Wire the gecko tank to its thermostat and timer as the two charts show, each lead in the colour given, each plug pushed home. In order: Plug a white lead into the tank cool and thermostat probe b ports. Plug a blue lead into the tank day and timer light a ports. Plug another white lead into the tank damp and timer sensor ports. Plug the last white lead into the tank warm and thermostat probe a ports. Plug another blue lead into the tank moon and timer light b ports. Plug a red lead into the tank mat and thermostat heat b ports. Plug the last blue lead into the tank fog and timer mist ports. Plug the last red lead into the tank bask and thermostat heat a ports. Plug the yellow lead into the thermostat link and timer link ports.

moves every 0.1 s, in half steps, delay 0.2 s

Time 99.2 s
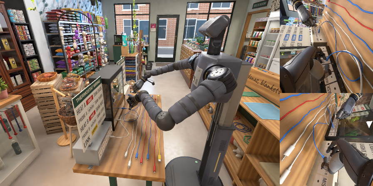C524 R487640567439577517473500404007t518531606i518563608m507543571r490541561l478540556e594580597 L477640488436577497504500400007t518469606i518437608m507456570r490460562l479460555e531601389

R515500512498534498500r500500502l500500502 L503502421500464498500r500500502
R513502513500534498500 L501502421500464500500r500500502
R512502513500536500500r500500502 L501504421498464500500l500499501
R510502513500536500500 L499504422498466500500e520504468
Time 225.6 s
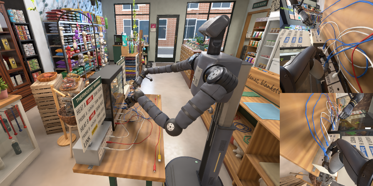C524 R484640588437577507489500401001t518535606i518557608m507545562r490543555l478542551e589586594 L472641490436577506489499401001t518465607i519443608m507454562r490456555l478458551e545618402

R486526502500494496500 L486526504493500495500
R486522502500496496500 L486522502494500497500
R488516499 L488514501
R488508499502498498500 L490508501
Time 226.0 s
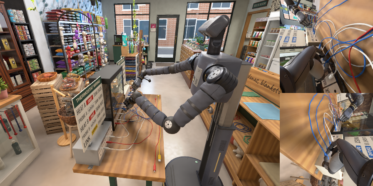C524 R481647589440580503495500400001t518535606i518557608m507545562r490543555l478542551e580590589 L470647490439580502488493401001t518465607i519443608m507454562r490456555l478458551e542616405

R494504499
R498500500500500500500
hold
hold
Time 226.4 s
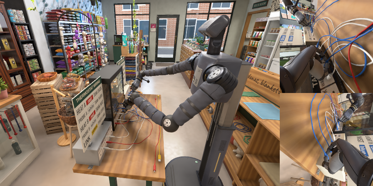C524 R479648588441581502496500400001t518535606i518557608m507545562r490543555l478542551e577590587 L468648490440580501487492401001t518465607i519443608m507454562r490456555l478458551e541616406

R498500500 L498500500498502498500
R496500500 L496500500498504498500
R492500501 L492500501500502498500
R492500501 L492500499
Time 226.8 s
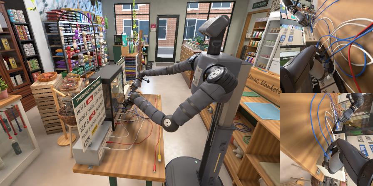C524 R479648589441581502496500400001t518535606i518557608m507545562r490543555l478542551e577590587 L468648490440580501487491401001t518465607i519443608m507454562r490456555l478458551e541615406

hold
hold
L498500500
hold
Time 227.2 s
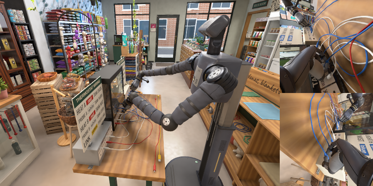C524 R478649589441581502496500400001t518535606i518557608m507545562r490543555l478542551e575590586 L467648491441581501486491401001t518465607i519443608m507454562r490456555l478458551e540614407

Lt500487493i502511493r500501501
R496500500500500504500 L496500500500500504500t500484491i502514491
R492500501501500506500 L492500501501502506500t500485491
R488500501499500508500 L490502501501502508500
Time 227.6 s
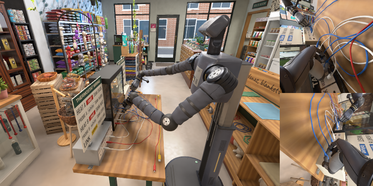C524 R478649589441581502496500400001t518535606i518557608m507545562r490543555l478542551e575590586 L467648491441581501486491401001t519465607i520443608m507454562r490456555l478458551e540614407

R484502502499500510500t500511494i502489494 L486504500503500510500t502483490i501516490
Rt500514492i503487492 L486504500t502481488i502518488
Rt500516491i503485491 L488502499500500502500t503479486i503519486
Rt501518490i504484490 Lt503477485i504520485
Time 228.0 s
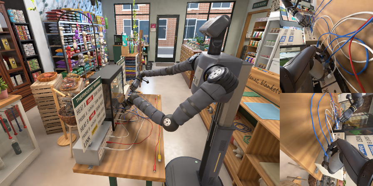C524 R477648589436577502496500400001t519535606i518557607m507545562r490543555l478542551e575592585 L466648490436577503486492401001t518465607i520443608m507454562r490457556l478459551e541615406

Rt501520488i504482488 Lt502477485
Rt501520487i504481487
R492502499
R490502497
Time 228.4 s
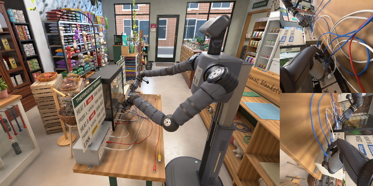C524 R477648589435576502496500400001t519535606i518557607m507545562r490543555l478542551e575592585 L466648491436576503486492401001t519465607i519443608m507454562r490457556l478459551e541615406

R487502495
hold
R485502496
hold
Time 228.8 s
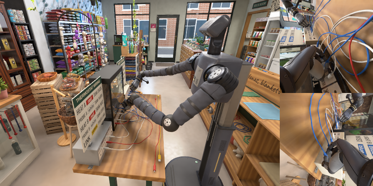C524 R476648589436576502496500400001t519535606i519557607m507545562r490543555l478542551e575592585 L466648491436576503486492401001t519465607i519443608m507454562r490457556l478459551e541615406

hold
R488502497
hold
hold
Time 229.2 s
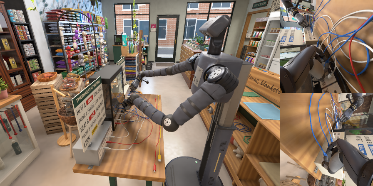C524 R476648589436577502496500400001t519535606i519557607m507545562r490543555l478542551e575592585 L466648491436576503486492401001t519465607i519443608m507454562r490457556l478459551e541615406

R494500499t500512494i502489494 L494500499t500486492i502512493
R500498500t500501500i500499500 L498500500t500499499i500501499
R500500498t500498500i500501500 L500502500t500502500i499499500
R502502498500502500500t500497501i499503500 L502504500t500503500i497497500
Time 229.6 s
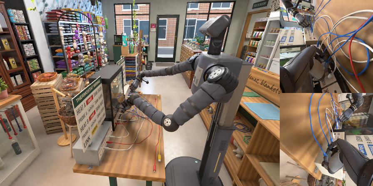C524 R476648589435576502496500400001t519535606i519557607m507545562r490543555l478542551e575592585 L465648491435576503486492401001t519465607i519443608m507454562r490457556l478459551e541615406

R506504497500506502500t500496500i499504500 L504504500500498502500t500505501i499496500
R510506499500510504500 L506506501500498504500t500504500
R510504499500510504500t499499499i499503500m500499505r500499502l500499501 L506506499500498504500
R506502499500506502500t499500500m500499506r500498506l501498505 L502506498500498502500t501503500i500498500
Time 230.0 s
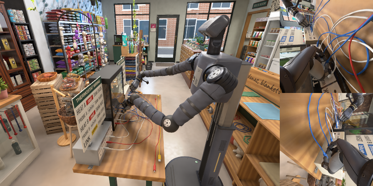C524 R476649589435576504494500400005t519533607i519559607m507545562r490543555l478542551e577592586 L466648491435576502487492401004t519467607i518441608m507454562r490457556l478459551e542616406

R500502498m500500506r500498504l500498504 L500504498
Rt499500500m499500506r500498507l501498506 Lt501502501i500498501
Rm499500505 Li499498501
Rm500499505r500499505l501499504
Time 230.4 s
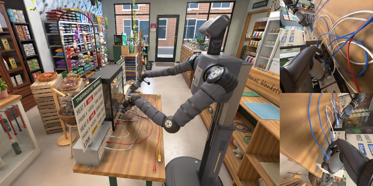C524 R478649589434575507489500401007t518532606i518562607m507544569r490541560l478540555e581593588 L466649491433575502488492401008t519470606i518439607m507454562r490457556l478459551e543617406

Rm500500502r500500502 L500504498
R500502500m500500501r500500502 L498506496i500498500
Rr500500501
Rm500500501 L498508496
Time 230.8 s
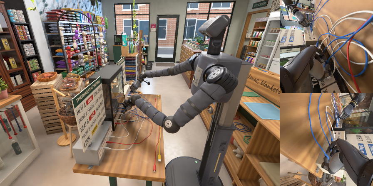C524 R478649589434575507489500401006t518532606i518562608m506544574r490540566l479539559e581593588 L466649491433575502488492401009t519470607i518438608m507454562r490457556l478459551e543617406

hold
hold
R498502500 Li500499501
Lt501502501
Rt500505500i500495500 Lt499495500i500504501m499502512r500503510l501502509
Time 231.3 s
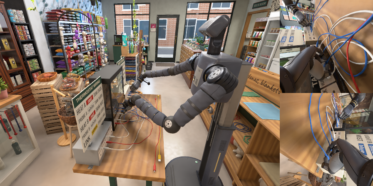C524 R478649589434575507489500401006t518532606i518562608m506544574r490540566l479539559e581593587 L466649490433575502488492401009t519470607i518438608m507454562r490457556l478459551e543617405

Li501505500
Lt499495499i501506499
Rt500498500i500499500 Lt500497499i501506499
Rt500505496i501493496m500500498r500500499l500501499 L498502498500500500500t500499498i500504498
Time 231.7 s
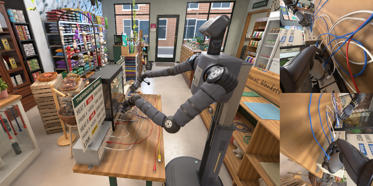C524 R478650589434575507489500401002t518535606i518559608m506544574r490540566l479539559e581593587 L466649490433575502488491401004t518467607i518440609m506457571r490460564l479461557e543617405

Rt501513492i503486491m500500497r500500497l500500498 Lt501491494i502511493m500500498r500499498l500500498
Rt502520488i504481487m500500497l501500497 Lt503483489i504517488m501500497r500500497
Rm500500497r500500497l501500497 Lt503480488i504518487l501500497
Rt502517491i503483490m500500497r500500497 Li505520486m500500497r500500497l501500497
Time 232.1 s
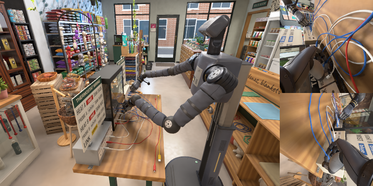C524 R478650589434575507489500401001t518535605i518558607m506544573r490540565l479539558e581593587 L466650490433575501488491401001t517466606i518443608m506457574r490460566l479461559e543617405

Rt501512494i502487493m500500497r500500497l501500498 Lt503480488m500500497r500500497
R498498498t501509496i502490495m500500497r500500497l500500498 L500498500t502484491i504517489m500500497r500500497l500500498
R496494498i501490494m500500497r500500497l500500498 L498494500t502488494i503514492m500500497r500500497l500500498
R494494497m500500497l500500498 L494492501t502486493i503515491m500500497l500500498
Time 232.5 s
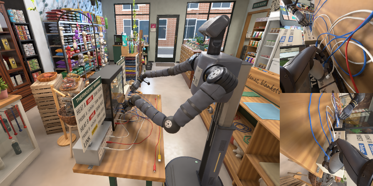C524 R478650589434575507489500401000t518535606i519558608m506544569r490540561l479539555e581593587 L466650490434575501488491401000t518465605i518443608m506456570r490460562l479460556e543617405

R490496497t500510495m500500497r500501497l500501498 L490494501t502488494i503513492m500500497r500499497l500499498
R488498499t501513493i503488492m500500497 L488498499t501486493i503515490m500500497l500499498
R488498499t500515492i503486491m500501498 L488500499t502484491i504517488m500500497l500499498
R488498501t501517490i504484489r500501499l500501499 Lt502482490i505519487m500499498r500499498
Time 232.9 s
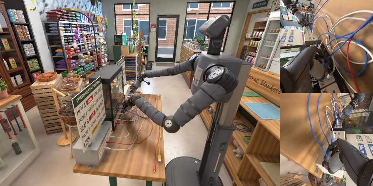C524 R478649588434575507489500401001t519535606i518558608m506544565r490540558l479539553e581593587 L466649490434575501488491401000t518465605i519443608m507456566r490460559l479460553e542617406

R488498501t501519488i504482488m500501499 L488498499t502480488i505520485l500499499
Rt501520487i504480487r500501499l500501499 Lm500499499r499499499
Rr499501499l500501499 Lr499498499
hold
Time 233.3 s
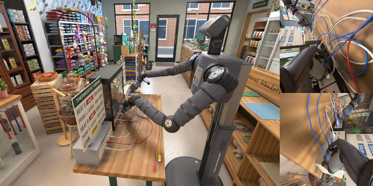C524 R477649588434575507489500401001t519535606i518558608m506545563r490541557l478541551e580593587 L466649491434575502488491401000t518465605i518443608m507456563r490459556l478459551e542616406

Rr499502499
R488500503 L486498498
R484500504 L484498498
R480500502 L480498498
R476500503500502502500 L475500497
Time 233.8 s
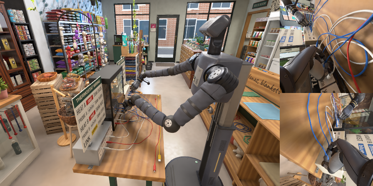C524 R477649588434575507489500401001t520535606i519558608m506545563r489543555l478542550e580593587 L466649491434575502488491401000t518465605i518443608m507455563r490457556l478458551e542616406

R474500503500502504500 L472500497500498504500
R476500505501502506500 L473498497501498508500t501482491i505521485
R480498504501502510500 L479496496503500510500
R486498504501502510500 L490496499503502510500t501485491i503516489
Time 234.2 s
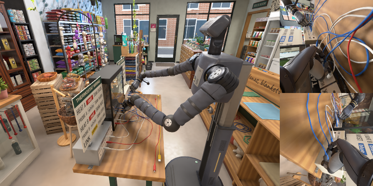C524 R475649588433574507489500401000t522536605i519558608m506545563r489543555l478542550e579593586 L464649490432574501488491401000t519459602i520449605m507455562r490457556l478458551e542616407

Lt501484491
Li504517488
Lt501483490
Lt502483489i504518487
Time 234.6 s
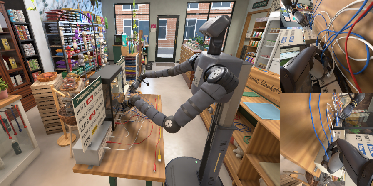C524 R475649589430571508489500401000t522536605i519558608m506545563r489543555l478542550e580594586 L463649490429570502488491401000t519459604i520449606m507455562r490457556l478458551e543617406

R484496504t497519488i504480486
R480496504 Lt502482488
R478498504 Li505519486
R476496505t499519488 L488496501
Lt502481487
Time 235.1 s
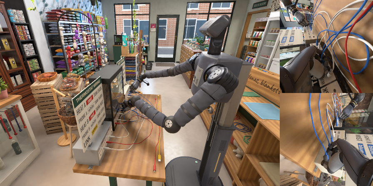C524 R475649589430571507489500401000t522536605i519558607m506545563r489543555l478542550e580594586 L463649490429570503488491401000t519459605i519449607m507455562r490457556l478458551e543617405

Li505519485
hold
hold
L494498501
L498500500t501485490i503514488m500500502r500500501l500500501
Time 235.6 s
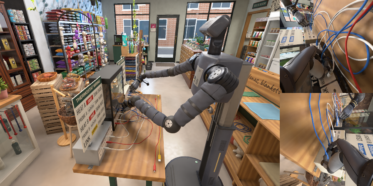C524 R475649589430571508489500401000t523536605i519558607m506545563r489543555l478542550e579594585 L463649490429570503488491401000t519459605i519450607m507455562r490457556l478458551e543617406

L498500500t500497498i501502496m500501507r501503503
Lt499507501i499491500m500500507r500502506l501502504
Lt498510502i498488500m500501509r500502509l501502507
Lt498512502i498489500m499500509l501502506
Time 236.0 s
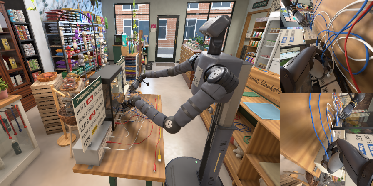C524 R475649589430571508489500401000t523536605i519558607m506545563r489543555l478542550e579594586 L464649490429570503488491401000t519459605i520448607m507456565r490459558l478458552e543617405

L496504500t499511502i499493500m499500507
L498506500500500496500t500509502i499494501m500500503l500500502
L504508500499500492500t501506501i500497501m501500500l500500501
L508508501499498490500t501503500i500500501m500500499
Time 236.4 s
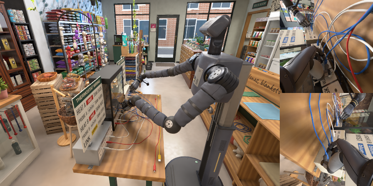C524 R475649589430571508489500401000t523536605i519558607m506545563r489543555l478542550e579594585 L464648490428570503488492401007t516469606i518438607m506456575r490460566l479461559e543617405

L508508503499498492500
L506506503499500494500t502500500
L500504502500500496500t502498500i500501500
Lt501496499
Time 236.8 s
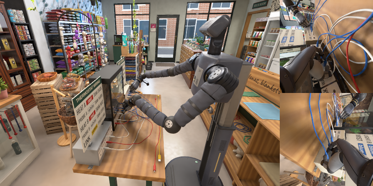C524 R475649589430571508489500401000t523536605i519558607m506545563r489543555l478542550e579594585 L466649490432573502488492401012t517473607i518437608m506456574r490460566l479461559e543617405

L496504500t500496500
hold
hold
hold
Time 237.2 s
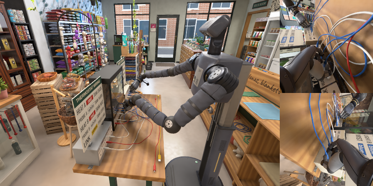C524 R475649589430571508489500401000t523536605i519558607m506545563r489543555l478542550e579594585 L467649490433574502488492401007t518469607i518437608m506456574r490460566l479461559e543617405

L494506501
L492508501
L492508501
L492506501
hold
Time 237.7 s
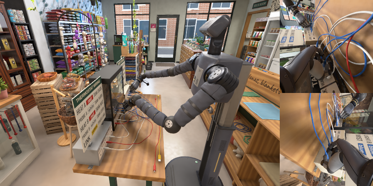C524 R475649589430571508489500401000t523536605i519558607m506545563r489543555l478542550e579594585 L467649490433574502488492401007t518469607i518438608m506456574r490460566l479461559e543617406

hold
L492502503
L490498503t500500499
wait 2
L494502503
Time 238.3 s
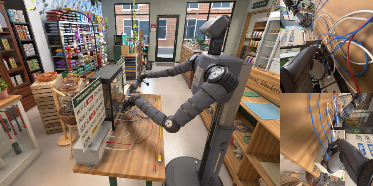C524 R475649589430571508489500401000t523536605i519558607m506545563r489543555l478542550e579594585 L466649491433574502488492401006t518469606i518438608m506456574r490460566l479461559e542617406

Lt500500501
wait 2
Lt500495500i500505500
hold
Li500505500
Lt500502499i500501499
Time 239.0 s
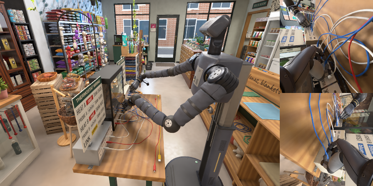C524 R475649589430571508489500401000t523536605i519558607m506545563r489543555l478542550e579594585 L466648491433574502488492401002t517466607i518441608m506456574r490460566l479461559e542616406

Lt501494496i502508495m500500498r500500499l500500499
Lt502485491i503515490m500500497r500500497l500500497
L496504500t503479487i504519487m500500497l501500497
Lm500500497r500500497
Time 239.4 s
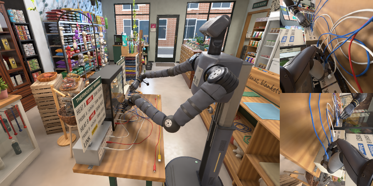C524 R475649589430571508489500401000t523536605i519558607m506545563r489543555l478542550e579594586 L466648491433574502488492401001t518465606i519443607m506456573r490460565l478461558e542616406

Lt502481488i503518488m500500497r500500497l501499498
Lt501485491i502515491m500500497l501499498
L496504500t501490494i502511494m500500497r500500497l500500498
L496504498t501491495i502510495m500500497r500500497l500500498
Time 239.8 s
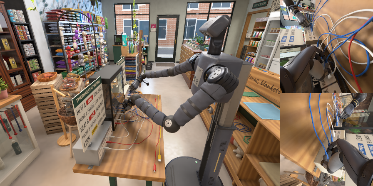C524 R475649589430571508489500401000t523536605i519558607m506545563r489543555l478542550e579594586 L466648491433574502488492401000t518465606i519442608m506456569r490460562l479460556e542617406

L496504498m500500497l500500498
L492504501m500500497r500499497l500499498
L490504501
L490502501t501490495i500510494m500499498l500499499
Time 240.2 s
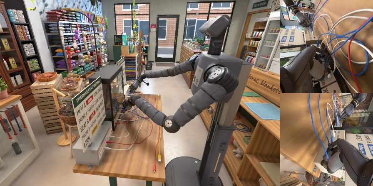C524 R475649589430571508489500401000t523536605i519558607m506545563r489543555l478542550e579594586 L466649490433574502488492401000t518465606i521443608m506456566r490460559l479460553e542617406

Lt501488493i500512492r500499499l500499499
Lt502486492i501514491
Lt502484490i501516489r500498499
Lt502482489i501518488
